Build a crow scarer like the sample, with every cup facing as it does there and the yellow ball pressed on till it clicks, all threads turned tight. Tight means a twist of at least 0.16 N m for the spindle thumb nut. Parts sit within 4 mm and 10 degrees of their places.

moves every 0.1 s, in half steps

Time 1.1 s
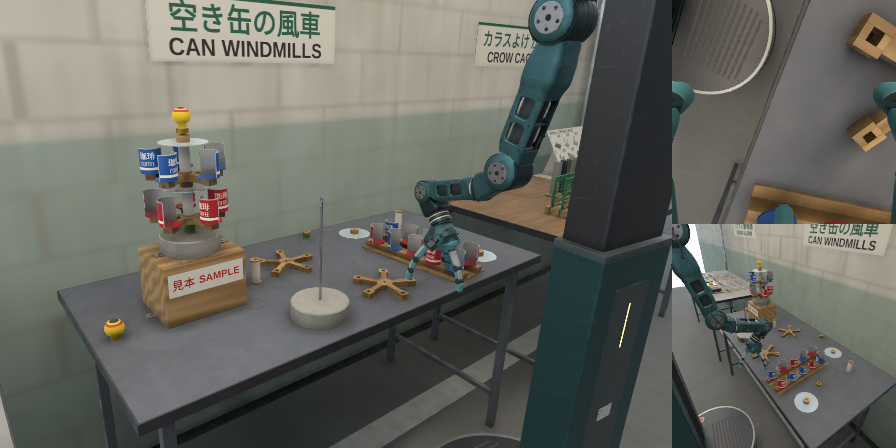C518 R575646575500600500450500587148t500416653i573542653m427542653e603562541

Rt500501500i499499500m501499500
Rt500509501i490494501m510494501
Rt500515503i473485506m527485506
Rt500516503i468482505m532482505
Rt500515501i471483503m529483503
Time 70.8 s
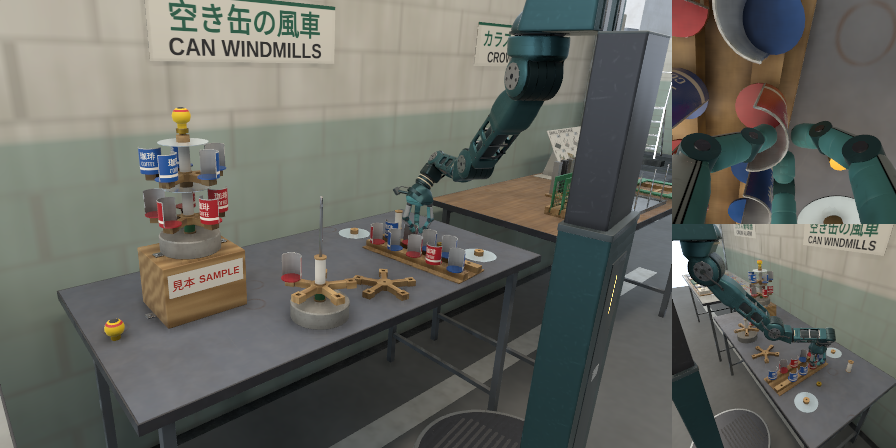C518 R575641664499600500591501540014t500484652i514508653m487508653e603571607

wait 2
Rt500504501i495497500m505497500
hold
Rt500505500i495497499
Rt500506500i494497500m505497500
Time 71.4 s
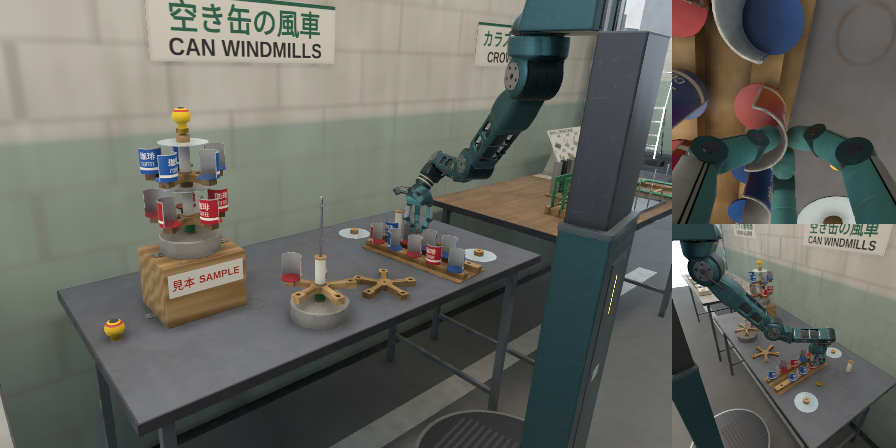C518 R575641664499600500591501540006t500488653i509505653m491505653e603571607

Rt500506500i495497500m505497500
Rt500502499i498499499m502499499
Rt500505496i494496495m507496495
Rt500509493i489494491m512493491
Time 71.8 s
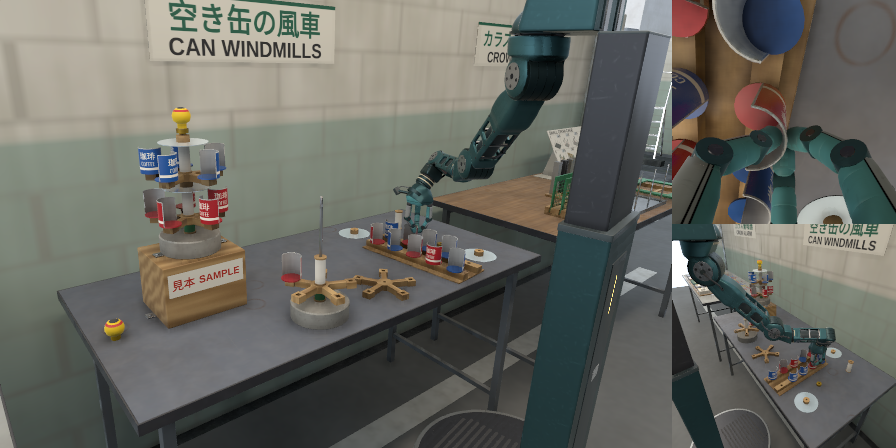C518 R575641664499600500592501540002t500489653i507504653m492504653e603571607

Rt500512493i487493491m514492490
Rm513493492
Ri489494493
hold
Rm513493492
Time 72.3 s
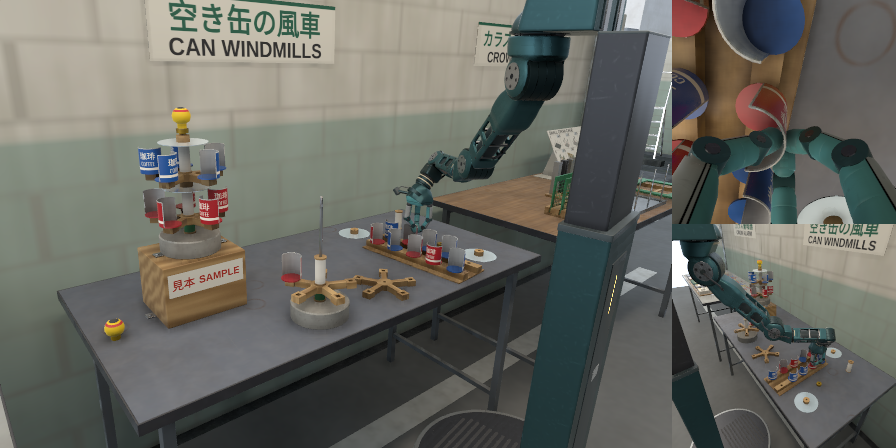C518 R575641664499600500591501540000t500490652i506503651m493504652e603571607

hold
hold
R500476500
R500452500500498498500
R496434498508494492500
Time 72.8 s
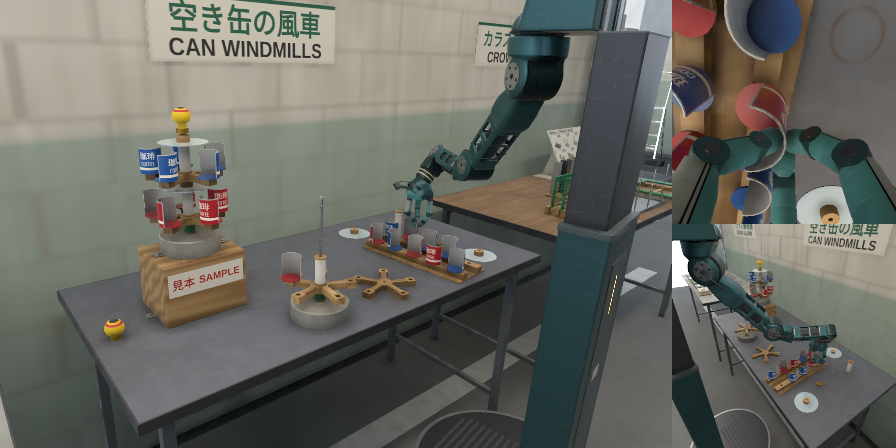C518 R575634664500600501591499541000t500490652i506503651m493504652e603571606

R492428494517488485500i490494494m513492491
R477424487531478480500
R465426480543468478500
R452440472549458481500
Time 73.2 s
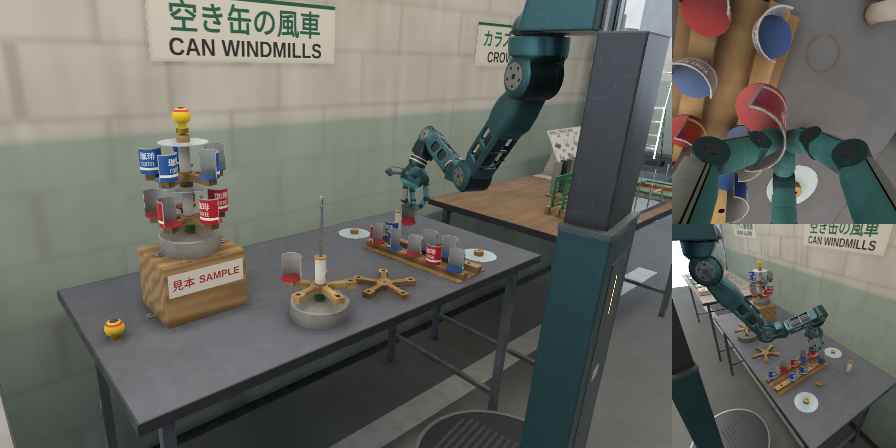C518 R569618662511595528580475554000t500490652i506504651m493504652e598577597

R446458467551450485500
R446474465547444485500
R448484463541440484500i491494494m513491491
R450492463535436484500i491494494m513491491
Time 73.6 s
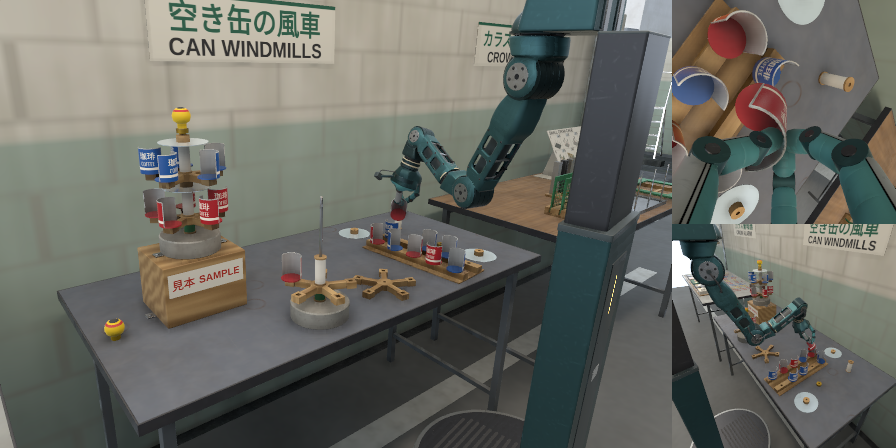C518 R558613655502580560550447569000t500490652i506504651m493504652e595585582

R454498460531434482500i491494494m513491491
R456500458527434479500i491494494m513491491
R458502458525434477500i491494495m513491491
R460502458525434475500i491494495m513491491
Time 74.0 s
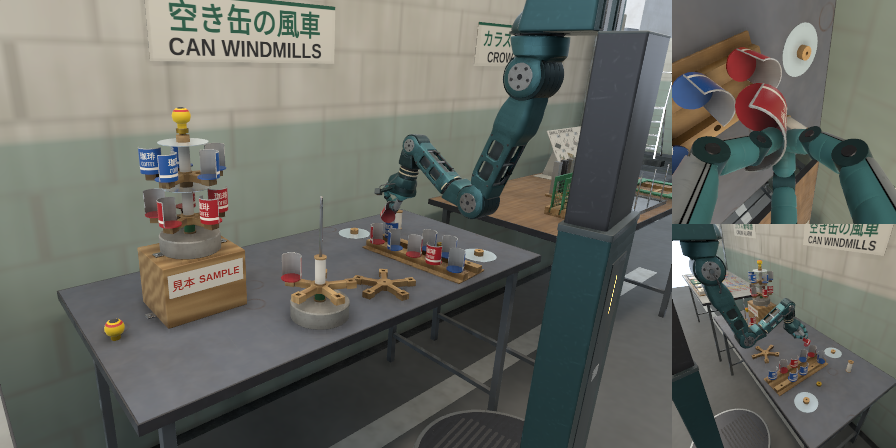C518 R548613646481568571505429570000t500490652i506504651m493504652e596589572

R460504458523434475500i491493495m513490491
R462504458521432473500i491493494m513490491
R464506458518432471500i491493494m513490491
R464506456518434471500i491493494m513490490
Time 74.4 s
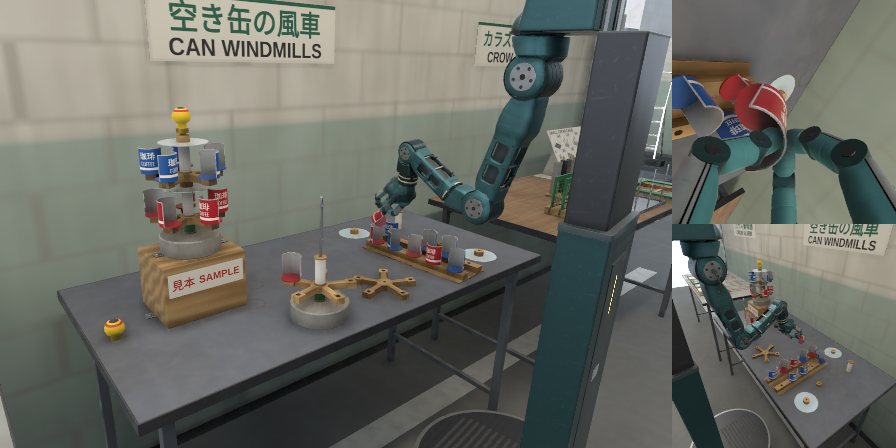C518 R540613637460563566459423549000t500490652i506503652m493504652e598590566

R465506454518434471500i491493494m513490490
R465504454516434469500t500510495i491493494m512493492
R465504454516434469500i491493494
R465506454516432469500t500511495i491493494
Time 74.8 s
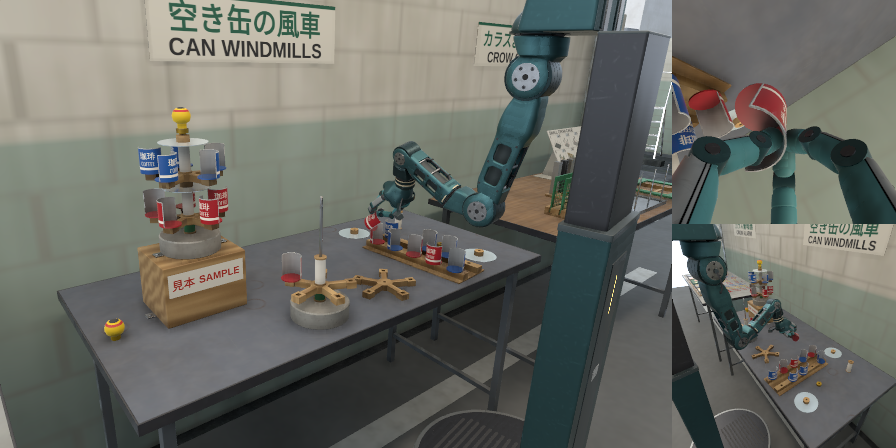C518 R532615627446566551428432512000t500490652i506503652m493504652e598591562

R467506454516432469500i492493494
R469506452514434469500i492493494
R469504450514434471500i492493494
R469504450514432471500i492493494
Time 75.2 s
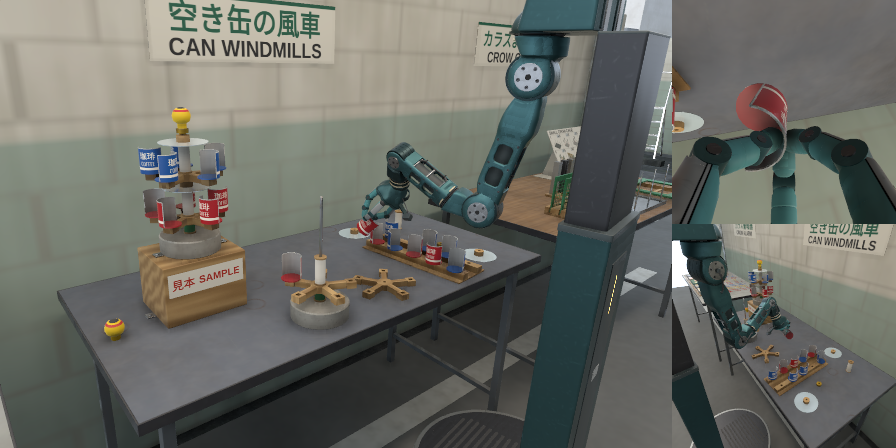C518 R525616616441575531420450466000t500490652i506504651m493504652e596591560

R467504450516432471500i492493495
R469504452516432471500i492493495m513492492
R469502450515432473500i492493495m513492492
R471502449515432473500i492493494
